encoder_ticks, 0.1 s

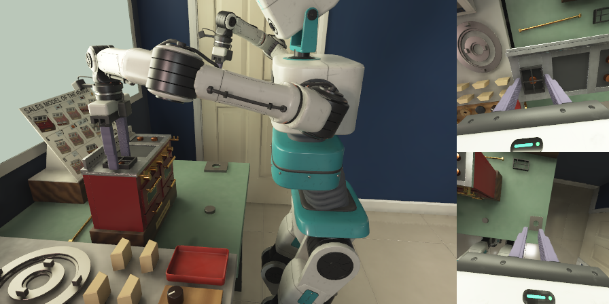R joints 139 72 -105 121 111 -102 49, 366 -321 364, 20 0 -98, 1 -100 0, 28. L joints 110 27 -105 74 -71 90 44, 547 170 268, 0 0 -100, 0 -100 0, 63. Torso joints 363. Base. Camera 169 871 592, 11 -92 -38, -99 -12 -1
3630,2868,853,3423,3307,886,2606,28,3303,2358,851,2887,1239,3070,2552,63,363,0,0,2048

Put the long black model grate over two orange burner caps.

3630,2869,853,3423,3307,886,2606,28,3318,2353,860,2874,1248,3092,2546,63,363,0,0,2048
